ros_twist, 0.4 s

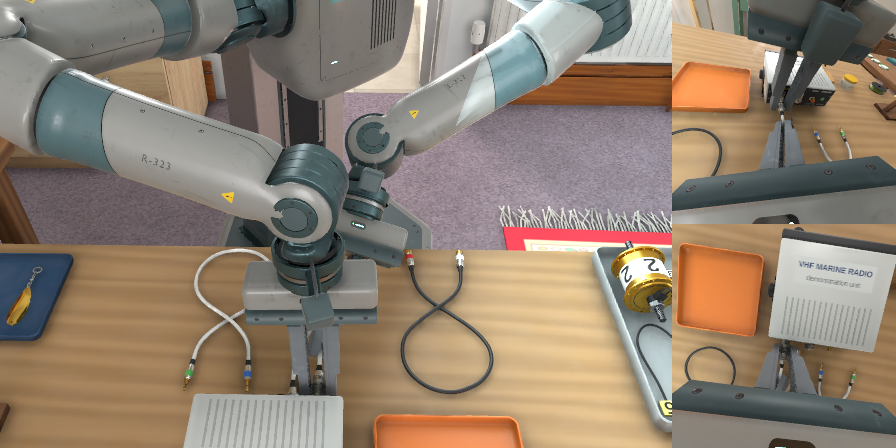R 565 -445 56, 12 -5 -99, -64 -77 -4, 17. L 522 -409 50, 44 -70 -57, -64 -68 34, 4. Camera 880 -677 677, -56 46 -69, 63 78 0

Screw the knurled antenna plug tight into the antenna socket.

right_twist: {linear: {x: -0.001, y: -0.002, z: -0.001}, angular: {x: 0.97, y: -0.81, z: 0.00}}
right_gripper: {position: 0.012}
left_twist: {linear: {x: 0.000, y: 0.000, z: 0.000}, angular: {x: 0.00, y: 0.00, z: 0.00}}
left_gripper: {position: 0.000}
